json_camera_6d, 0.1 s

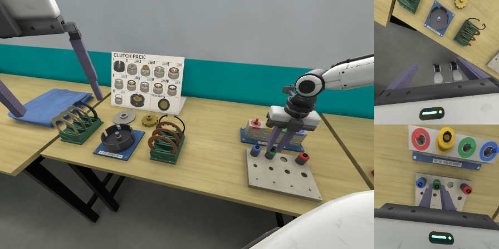R 327 86 562, 0 75 66, 97 15 -17, 25. L -258 -49 306, 0 75 67, 91 -28 32, 128. Base. Camera 516, 0 -75 -66
{"right": {"position": [0.327, 0.086, 0.562], "rotation": [0.229, -0.645, 0.729, 0.973, 0.152, -0.171], "gripper": 0.025}, "left": {"position": [-0.258, -0.049, 0.306], "rotation": [-0.425, -0.603, 0.675, 0.905, -0.282, 0.318], "gripper": 0.128}, "base": [0.000, 0.000, 0.000]}

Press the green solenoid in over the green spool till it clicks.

{"right": {"position": [0.327, 0.090, 0.567], "rotation": [0.230, -0.646, 0.728, 0.973, 0.154, -0.170], "gripper": 0.025}, "left": {"position": [-0.258, -0.049, 0.306], "rotation": [-0.425, -0.603, 0.675, 0.905, -0.282, 0.318], "gripper": 0.128}, "base": [0.000, 0.000, 0.001]}
